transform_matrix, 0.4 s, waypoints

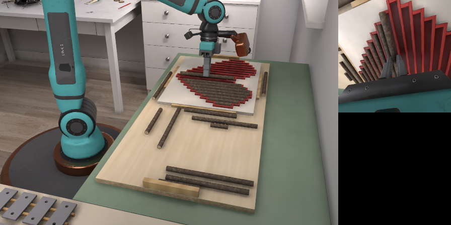R 574 -5 63, -7 -19 -98, 34 92 -20, 12. Camera 372 -1155 603, 4 85 -52, 100 -6 -2
matrix: -0.939 0.337 -0.065 0.574 0.344 0.920 -0.188 -0.005 -0.003 -0.199 -0.980 0.063; gripper: 0.012

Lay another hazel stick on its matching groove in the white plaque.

matrix: -0.939 0.338 -0.066 0.574 0.344 0.920 -0.187 -0.005 -0.002 -0.198 -0.980 0.060; gripper: 0.000
